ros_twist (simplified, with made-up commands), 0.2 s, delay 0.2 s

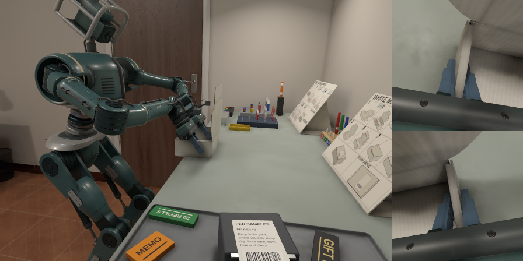R 521 -70 837, 60 -3 -80, 0 -100 3, 14. L 515 155 829, 60 1 -80, -1 -100 -2, 9. Base. Camera 699 -957 1165, -21 94 -27, 98 22 1

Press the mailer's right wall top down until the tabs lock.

right_twist: {linear: {x: -0.001, y: -0.001, z: -0.019}, angular: {x: 0.00, y: -0.02, z: 0.00}}
right_gripper: {position: 0.000}
left_twist: {linear: {x: 0.000, y: 0.000, z: 0.000}, angular: {x: 0.00, y: 0.00, z: 0.00}}
left_gripper: {position: 0.000}
cmd_vel: {linear: {x: 0.000, y: 0.000}, angular: {z: 0.00}}
